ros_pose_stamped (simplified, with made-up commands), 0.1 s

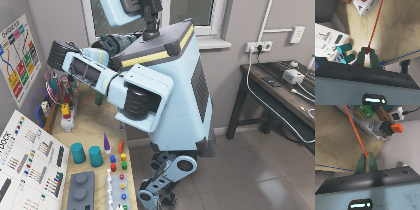R 550 -229 977, 52 -18 -84, 82 -17 55, 10. L 367 10 948, 20 48 -85, -35 -78 -52, 15. Base. Camera -177 796 1580, 23 -78 -58, -96 -29 2
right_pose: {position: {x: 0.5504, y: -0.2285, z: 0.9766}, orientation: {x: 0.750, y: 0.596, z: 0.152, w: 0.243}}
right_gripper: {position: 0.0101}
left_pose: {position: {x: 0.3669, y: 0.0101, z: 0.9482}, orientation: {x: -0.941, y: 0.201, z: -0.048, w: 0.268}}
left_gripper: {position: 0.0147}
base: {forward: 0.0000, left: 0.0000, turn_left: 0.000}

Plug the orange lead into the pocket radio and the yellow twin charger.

right_pose: {position: {x: 0.5462, y: -0.1689, z: 0.9900}, orientation: {x: 0.818, y: 0.494, z: 0.248, w: 0.159}}
right_gripper: {position: 0.0000}
left_pose: {position: {x: 0.3721, y: 0.0290, z: 0.9536}, orientation: {x: -0.944, y: 0.076, z: -0.174, w: 0.272}}
left_gripper: {position: 0.0000}
base: {forward: 0.0001, left: -0.0001, turn_left: 0.000}
